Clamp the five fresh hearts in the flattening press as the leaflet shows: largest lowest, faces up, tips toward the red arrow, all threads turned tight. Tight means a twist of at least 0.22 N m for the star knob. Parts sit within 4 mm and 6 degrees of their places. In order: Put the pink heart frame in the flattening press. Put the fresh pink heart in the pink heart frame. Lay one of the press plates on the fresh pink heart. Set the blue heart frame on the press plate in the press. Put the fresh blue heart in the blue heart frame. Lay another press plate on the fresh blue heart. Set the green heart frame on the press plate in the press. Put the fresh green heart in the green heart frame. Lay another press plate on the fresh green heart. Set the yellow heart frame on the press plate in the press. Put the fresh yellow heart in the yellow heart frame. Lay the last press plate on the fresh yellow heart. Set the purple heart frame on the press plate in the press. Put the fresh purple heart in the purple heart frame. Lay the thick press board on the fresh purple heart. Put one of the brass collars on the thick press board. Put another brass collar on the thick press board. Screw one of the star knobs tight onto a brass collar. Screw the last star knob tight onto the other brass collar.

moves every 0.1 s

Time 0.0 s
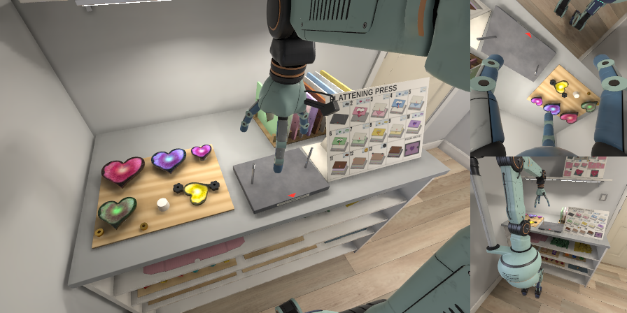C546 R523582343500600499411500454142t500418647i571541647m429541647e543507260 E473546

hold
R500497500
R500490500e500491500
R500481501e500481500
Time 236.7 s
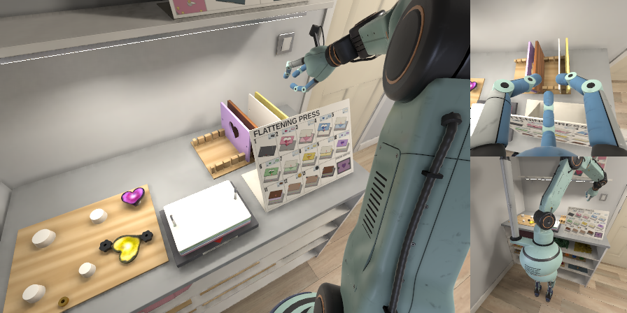C546 R547584419452568556586550512027t500478647i519511647m481511647e552518303 E473546

B502495500
hold
hold
hold
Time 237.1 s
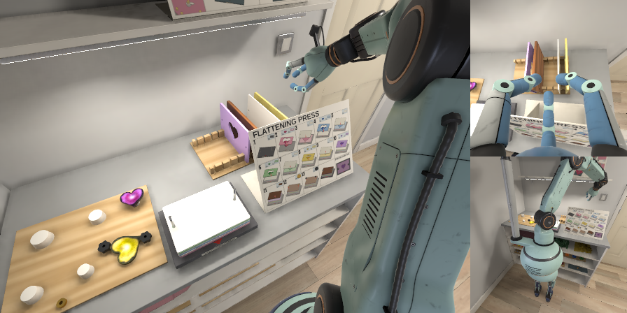C546 R547584419453568556586550512027t500478647i519511647m481511647e553518304 E473546

hold
hold
R500510508499496495500
R499522517497492490500
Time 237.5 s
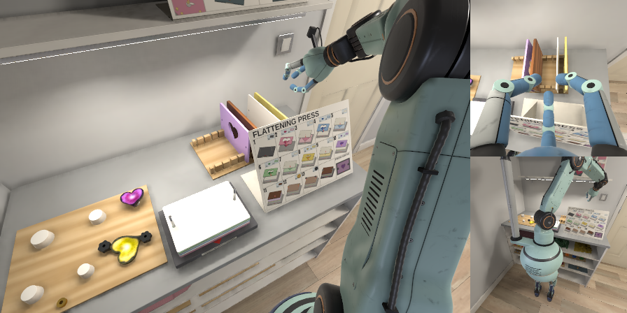C546 R547587422454571553588546515027t500478647i519511647m481511647e553519306 E473546

R498534527496489485500
R498542533495486480500
R498546535494484478500
R498546535495484478500
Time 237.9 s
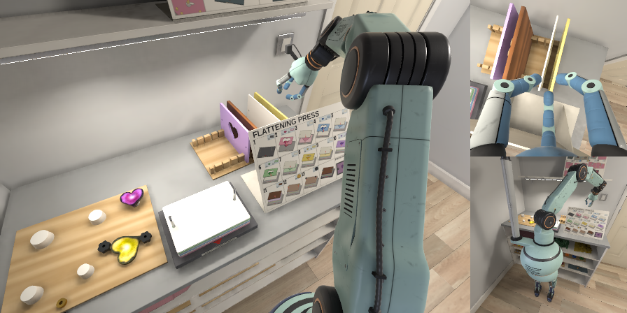C546 R546603433465585539592524530027t500478647i519511647m481511647e553534325 E473546

R498542532496486480500
R498537528496487482500
R498528520497491487500
R499518513499495492500
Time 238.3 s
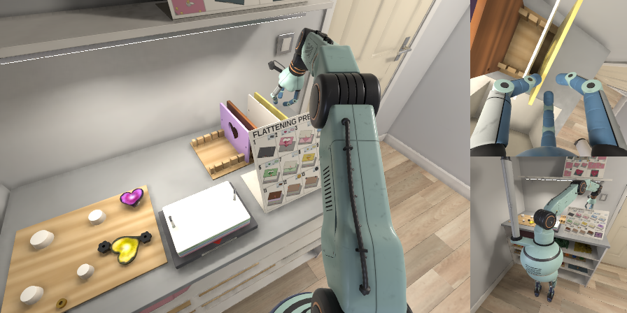C546 R546620445483595527588502547027t500478647i519511647m481511647e550556341 E473546

R500507506500497496500
R500502502
hold
hold
hold
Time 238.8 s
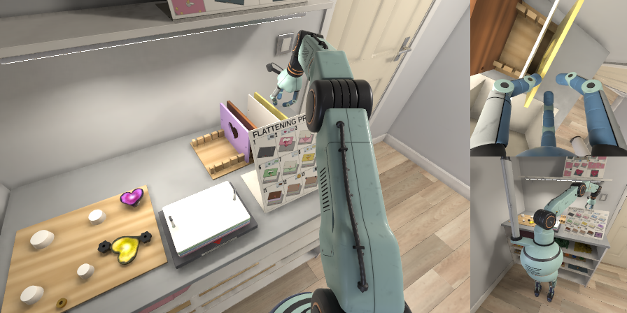C546 R546622446485595527587500549027t500478647i519511647m481511647e549560343 E473546

R496507502
R492514504500499500500
R492519505
R495520506
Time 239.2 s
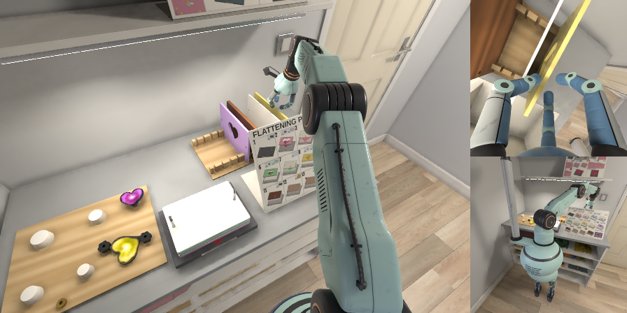C546 R544625448485595527587500550027t500478647i519511647m481511647e548563345 E473546

R497519506
R498517505
R498510503
R499503501
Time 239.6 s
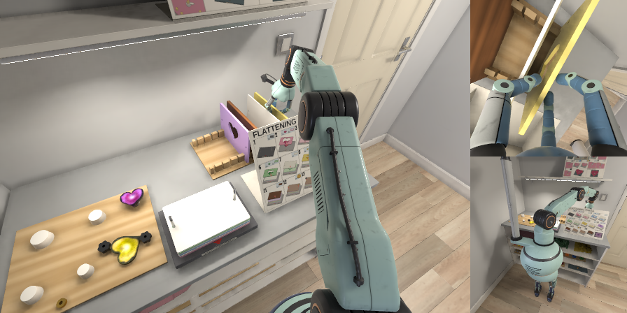C546 R543634450484595526587500550027t500478647i519511647m481511647e548568347 E473546

hold
hold
Rt500505500i496498500m504498500
hold
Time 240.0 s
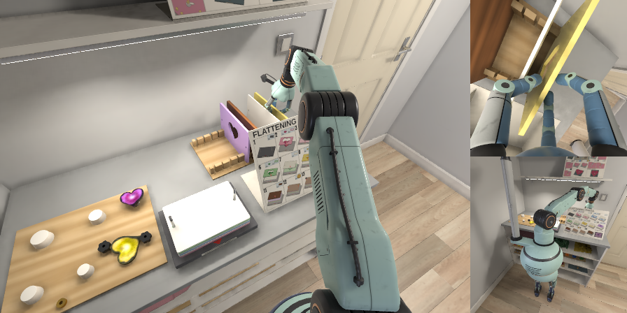C546 R543634450484595527587500550024t500481647i518510647m483510647e548568347 E473546

Rt500505500i496498500m505497500
Rt500505500i495498500m505497500
Rt500505500i496498500m505497500
Rt500505500i496497500m505497500
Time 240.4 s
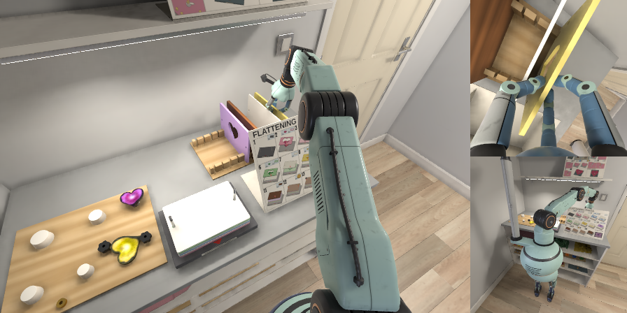C546 R543633450484595527587500550013t500486647i513508647m487508647e548568347 E473546

Rt500500499i495497500m501500500
Rt500499499
Ri494496499
Rt500506498i494496497m507495497
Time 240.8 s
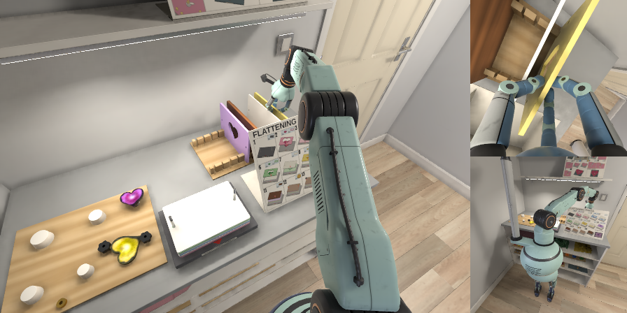C546 R543633450484595527587500550011t500484647i509506647m488508647e548568347 E473546

Rt500517492i483489488m519488488
Rt500526485i473483477m529482477
Rt500527482i472481474m528482475
Rt500527482
R501493499501500500500i474481476m525482477
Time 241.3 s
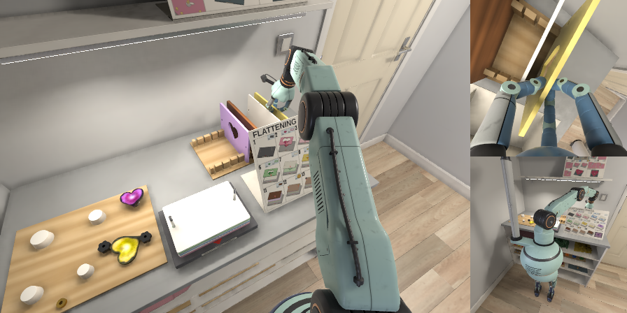C546 R543634450484595527587500550002t500488646i505505645m495505645e548568347 E473546

R502481497t500526483
R503472494502500501500i475480476m525481477
R505467492
R507464489502500501500
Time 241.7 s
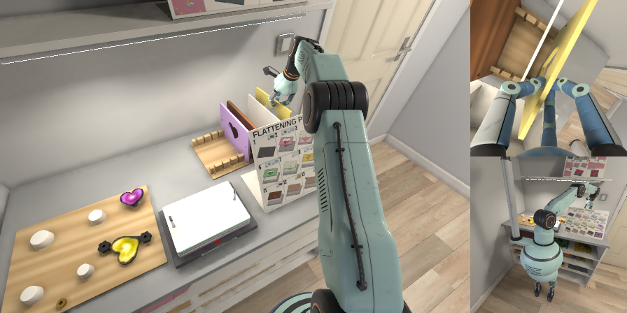C546 R544625448484594529587500550002t500488646i505505645m495505645e548560343 E473546

R508462485
R509460483501500501500
R510458483502500502500i475480476m523480477
R510458482503500502500
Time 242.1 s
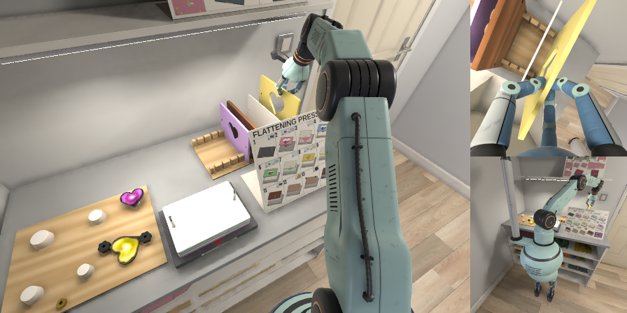C546 R548606441482593532587500550002t500488646i505505645m495505644e550546335 E473546

R511460481503500502500
R510461479503501503500i473482474m527483475
R507462478502502505500
R499459477500505508500
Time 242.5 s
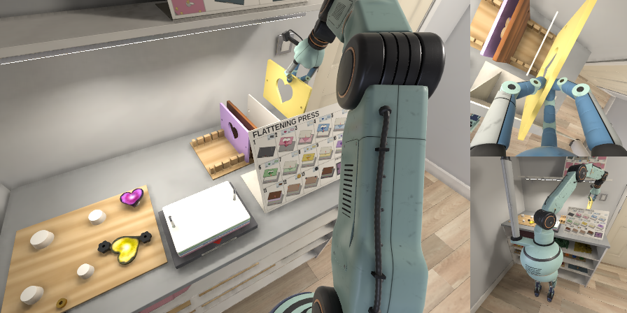C546 R552589432478591536588502548002t500488646i505505645m495505644e552533324 E473546

R489454475497510512500
R481450477494513515500
R478448482492512515500
R484458478492505515500
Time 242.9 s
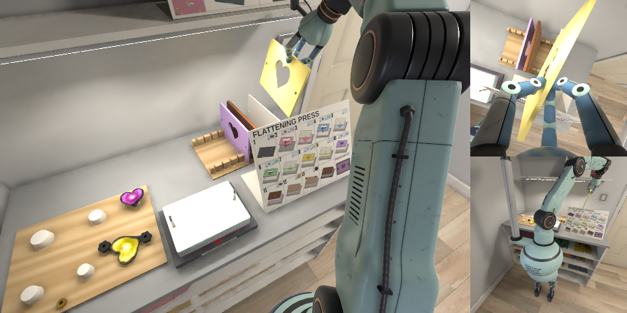C546 R544567423467588534592523532002t500488646i505505645m495506644e551527317 E473546

R496480465493495517500
R505496459495489516500
R507503463497489513500
R504505476498493509500
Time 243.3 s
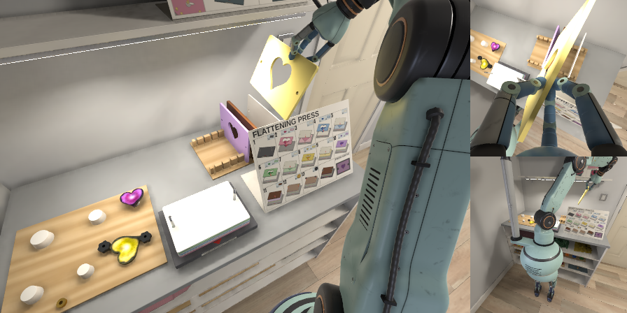C546 R543562409447581525583542538002t500488646i505505645m495506644e554521309 E473546

R502504491
hold
hold
R500500499500499501500
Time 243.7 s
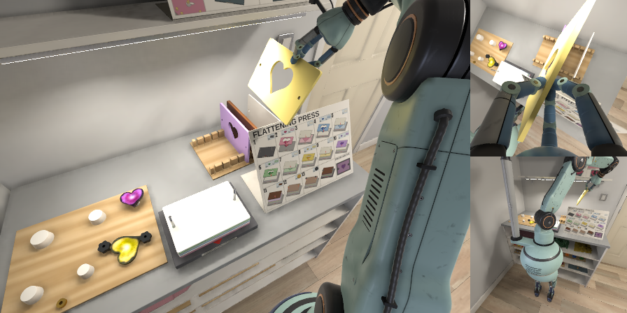C546 R544563404442579521579547540002t500488646i505505645m495506644e555521308 E473546

R500499499
hold
B499502500
B497507500
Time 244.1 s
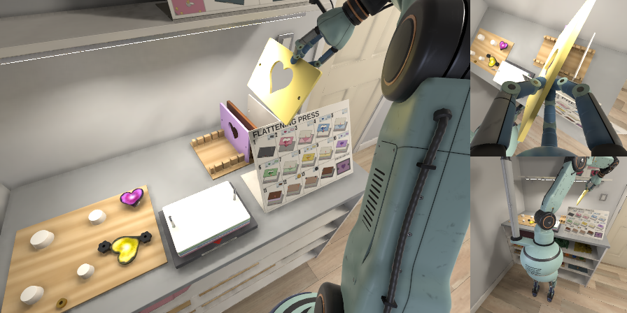C546 R544564404441578521578548541002t500488646i505506645m495506644e555521308 E473546

B495513500
B493520499
B490526499
B488530499
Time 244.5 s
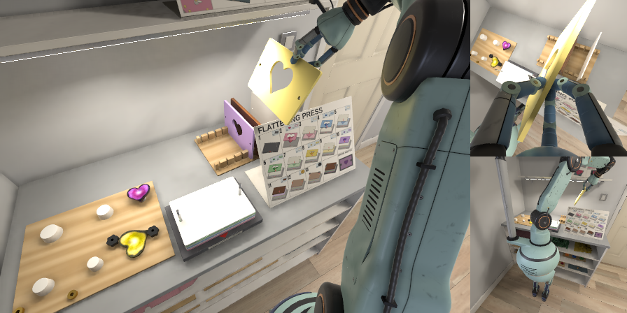C546 R544564404441578521578548541002t500488646i505506645m495506644e555521308 E473546

B488532499
B487533499
B487533499
B488530499
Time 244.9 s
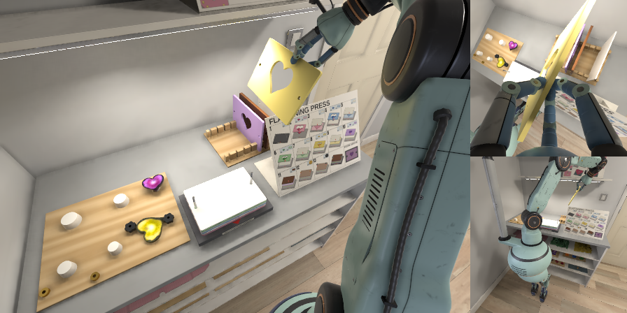C546 R544563404441578521578547541002t500488646i505505645m495506644e555521308 E473546

B490527499
B492521499
B494516500
B497509500
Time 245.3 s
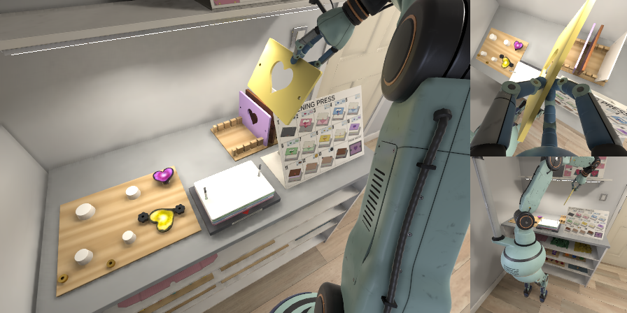C546 R544563404442578521578547541002t500488646i505505645m495506644e556521309 E473546

hold
hold
R499508495499500504500 B500500500
R495517485497501508500
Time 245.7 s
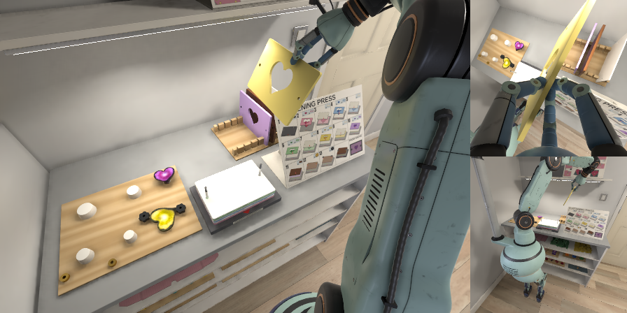C546 R544565403440577520577549541002t500488646i505506645m495506644e555521307 E473546

R492527475495502512500
R490536469494502515500
R490542467493502517500
R489543466493502518500
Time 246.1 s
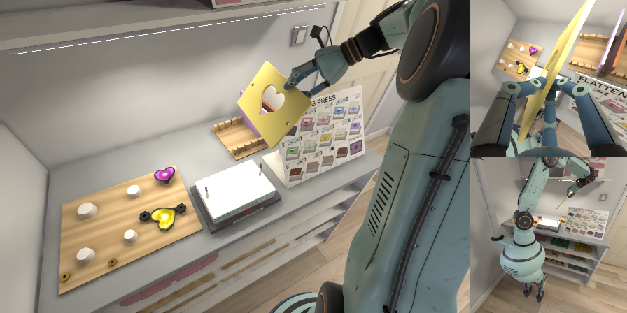C546 R540577393428567517568565534002t500488646i505506645m495506644e555517302 E473546

R488543465493502519500
R489543464494502519500
R489544465494502518500
R488545465494502518500
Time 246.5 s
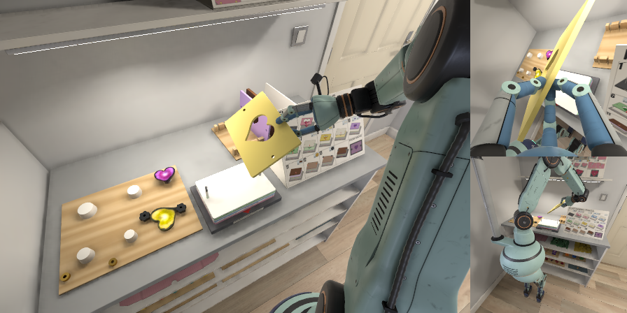C546 R533599375411542515545586524002t500488646i505506645m495506644e558519304 E473546

R488544465494502519500
R488544464494503519500
R488544464495503519500
R487544464495503519500
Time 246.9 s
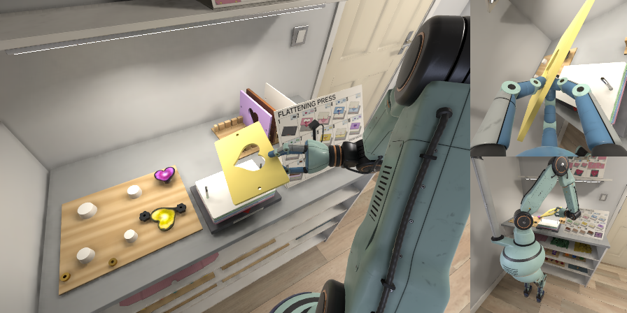C546 R527617359403517518520597515002t500488646i505506645m496506644e566529316 E473546

R487544465495503519500
R488542467496502518500
R490532473497502514500
R492522481498501510500
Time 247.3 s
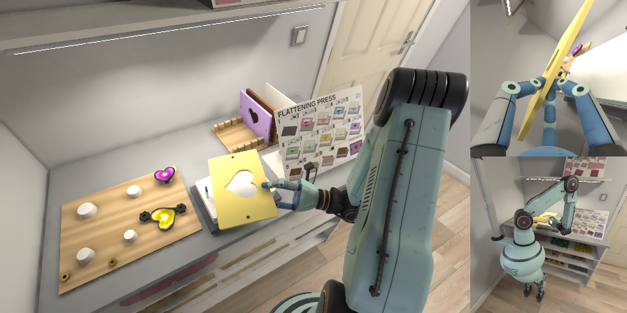C546 R523633347402495521497600509002t500488646i505506645m496506644e576552333 E473546

R496511490499500506500
R499504497
R500500499
hold
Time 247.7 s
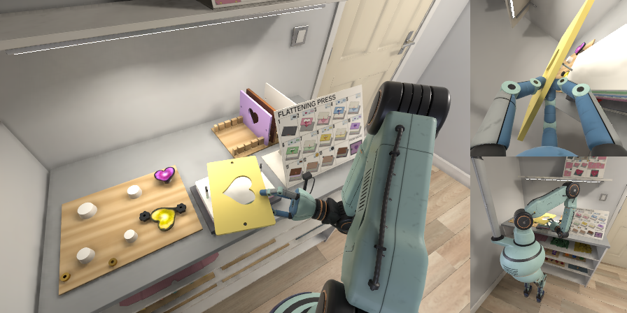C546 R521637343403489522490599507002t500488646i505506645m496506644e577558336 E473546

hold
R498501500497503501500
R496504499494506502500
R496510499493506502500
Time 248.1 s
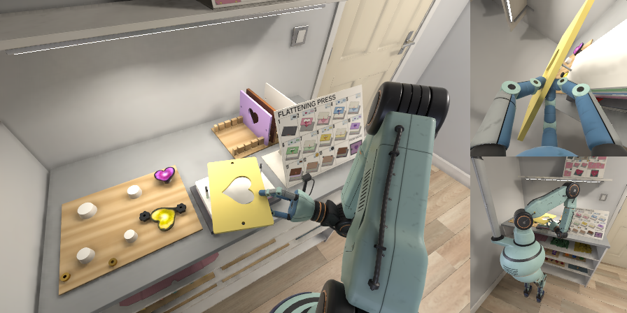C546 R520638343404489527489599503002t500488646i505506645m496506644e578559336 E473546

R497515499494505502500
R498521500497503501500
R499526500
R499527500
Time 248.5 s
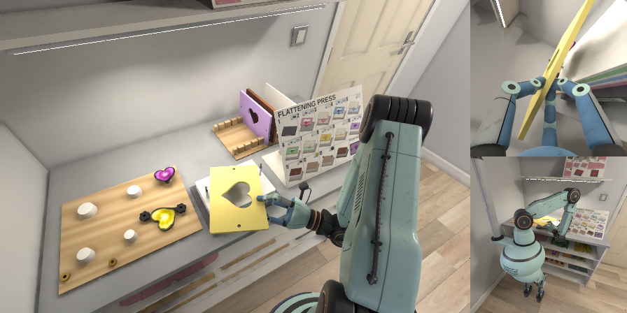C546 R520645343406490532488599498002t500488646i505506645m496506644e579568340 E473546

R500524500
R500517499
R500511499
R500509500
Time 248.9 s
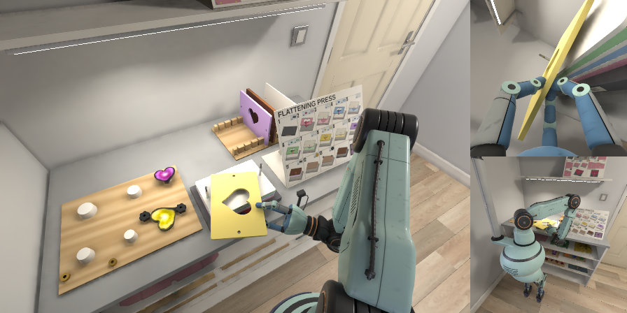C546 R519655343406490532488599498002t500488646i506506645m496506644e580577343 E473546

R500507500
R500504500
hold
hold
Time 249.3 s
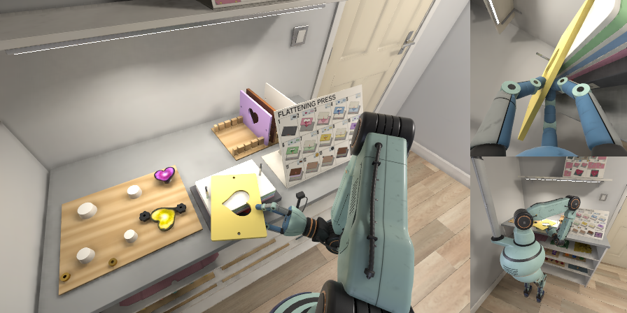C546 R520657343406490532489599498002t500488646i505506645m496506644e580579343 E473546

hold
R500500500500501500500t500514493i485490489m514490490
R501501500t500501500i499500500m501500500
Rt500498500i502501500m498501500
R502501501t500496500i503502500m497502500
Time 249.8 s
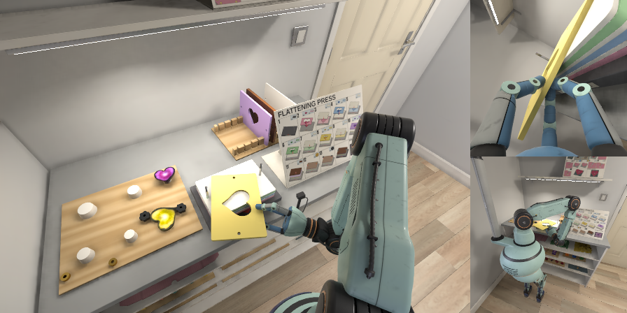C546 R520658343406490533489599498006t500485647i507506646m494507645e580580343 E473546

R502501501t500492499i509505500m491504500
Rt500491499i510504500m490504501
R501501500t500494500i509503501m490503502
R501501500t500499501
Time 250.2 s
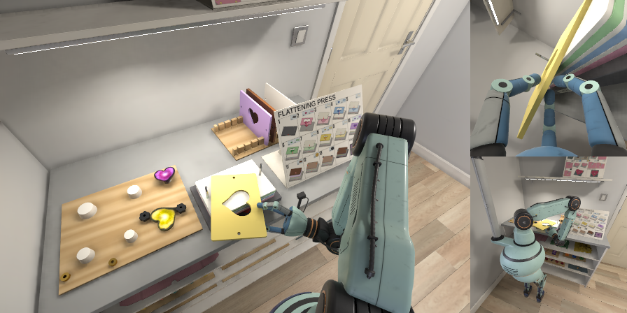C546 R520658343406490533489599498024t500477646i516510646m485510646e581580343 E473546

Ri503501501m496501501
R501500500
Rt500501500
Rm499500500
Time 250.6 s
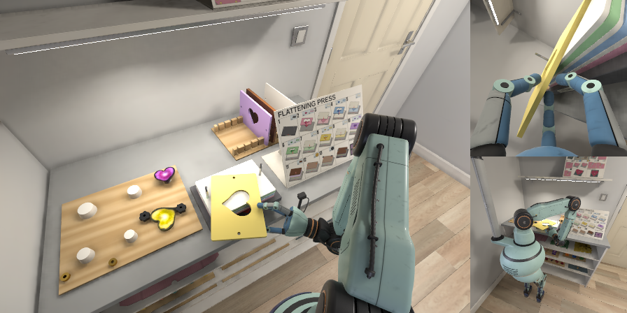C546 R521658343406490533489599498027t500478647i519511647m481511647e581580343 E473546

R501500501t500495500i505503500m495502500
R508500502t500483500i515509500m485508500
R517500502499499500500t500471500i525514500m475514500
R523497500t500465500i531518500m469518500
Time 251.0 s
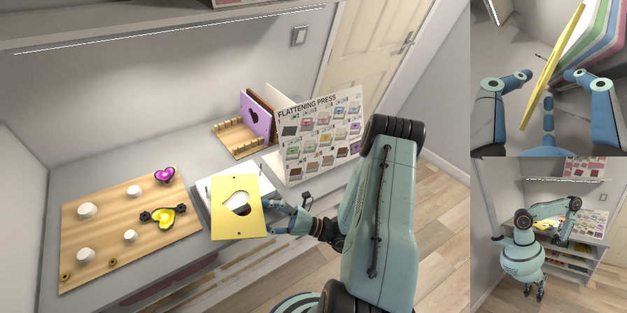C546 R525658344406490533489599498055t500463647i530518647m470518647e585579341 E473546

R525493498t500475499
R525488494500498499500i514508499
R525481489501494498500
R519470485502485494500
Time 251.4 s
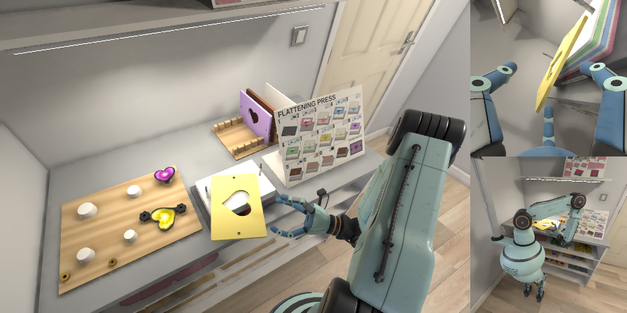C546 R536651340404492526491600498107t500438646i553531647m447531647e593572334 E473546

R512461483503475489500
R507457482505469486500
R503459483506468485500
R496466485509468485500
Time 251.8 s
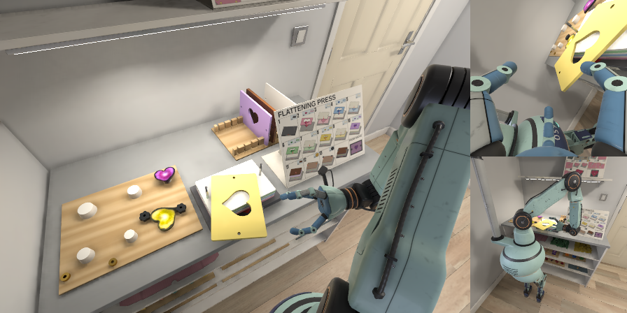C546 R539634331402514483513599507108t500438646i554531646m446531647e583546325 E473546

R490473487511468486500
R485480490513470486500
R482484491515470486500
R479489491516471487500
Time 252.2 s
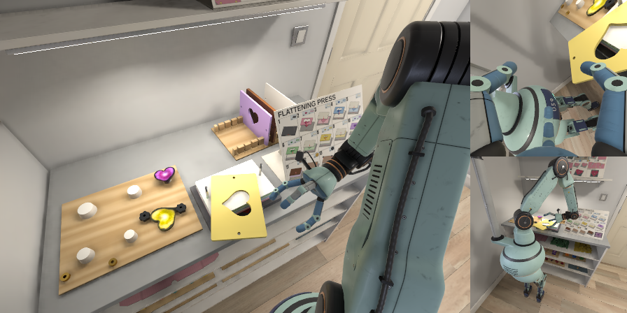C546 R533627325425541448524590536108t500438646i554531646m446531647e563529318 E473546

R477493493517472487500
R476496494519473487500
R475497494519474488500
R473499494520473489500
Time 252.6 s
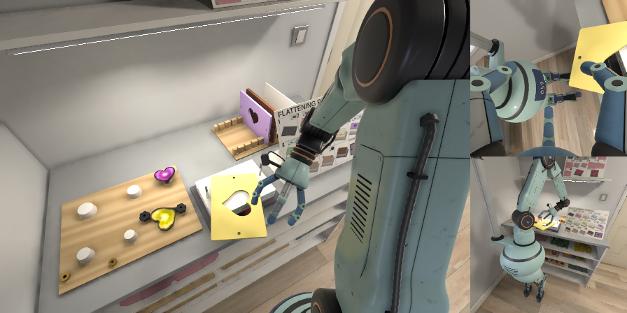C546 R523626322460569439518571569108t500438646i554531646m446531647e545519305 E473546

R472502495520473490500
R472505497521475491500
R470507499522475492500
R469512502523475495500
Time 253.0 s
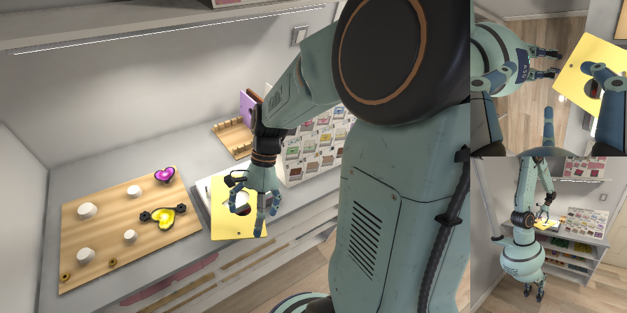C546 R512630322493590456493543590108t500438646i554531646m446531647e534513291 E473546

R468518505524475497500
R468523509525476500500
R468524512524478503500
R474521510519482504500
